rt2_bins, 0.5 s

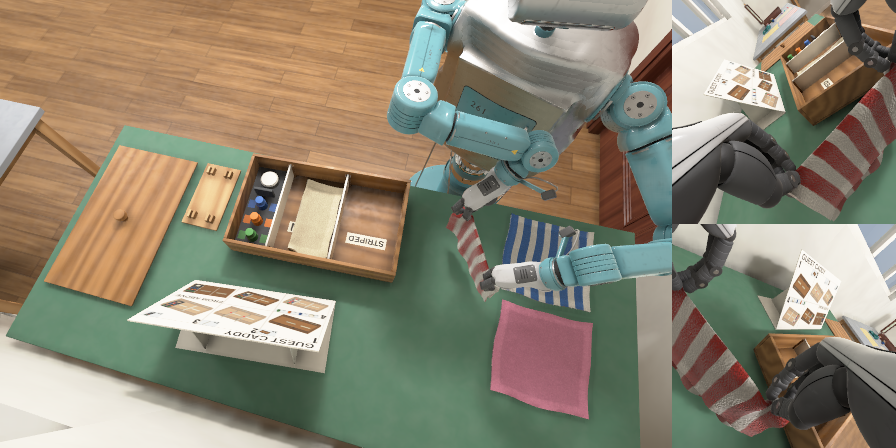R 378 88 193, 2 -1 -100, 86 -50 2, 0, tips 12 43 123, 25 51 124, 3 57 125. L 497 229 192, 1 -2 -100, -63 77 -2, 0, tips 19 -44 121, 19 -59 125, 5 -56 124. Base. Camera 856 81 1063, -27 -26 -93, -61 79 -4

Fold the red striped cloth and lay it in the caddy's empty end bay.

0 128 128 128 128 128 128 255 128 128 128 128 128 128 128 128 128 128 128 128 128 128 128 255 128 128 128 128 128 128 128 128 128 117 147 71
